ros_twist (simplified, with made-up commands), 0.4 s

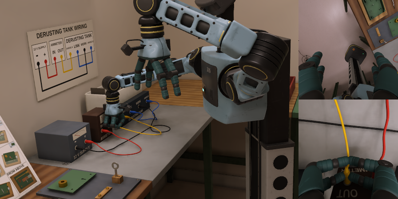R 458 -397 36, 0 0 -100, 57 82 0, 0, tips 19 -4 107, 19 5 108, -19 7 106, -19 -13 108. L 362 359 408, 0 0 -100, 43 -90 0, 112, tips 19 66 131, 19 -66 131, -19 -66 131, -19 66 131. Base. Camera 506 1359 664, -12 -96 -27, -99 14 -7

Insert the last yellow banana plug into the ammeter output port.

right_twist: {linear: {x: 0.001, y: 0.001, z: 0.001}, angular: {x: 0.00, y: 0.00, z: 0.00}}
right_gripper: {position: 0.063}
right_thumb: {thumb_x: 0.000, thumb_y: -0.128, thumb_z: 0.066}
right_index: {index_x: 0.000, index_y: 0.154, index_z: 0.093}
right_middle: {middle_x: 0.000, middle_y: 0.144, middle_z: 0.089}
right_ring: {ring_x: 0.000, ring_y: -0.135, ring_z: 0.095}
left_twist: {linear: {x: -0.001, y: 0.000, z: 0.000}, angular: {x: 0.00, y: 0.00, z: 0.00}}
left_gripper: {position: 0.112}
left_thumb: {thumb_x: 0.000, thumb_y: 0.000, thumb_z: 0.000}
left_index: {index_x: 0.000, index_y: 0.000, index_z: 0.000}
left_middle: {middle_x: 0.000, middle_y: 0.000, middle_z: 0.000}
left_ring: {ring_x: 0.000, ring_y: 0.000, ring_z: 0.000}
cmd_vel: {linear: {x: 0.000, y: 0.000}, angular: {z: 0.000}}
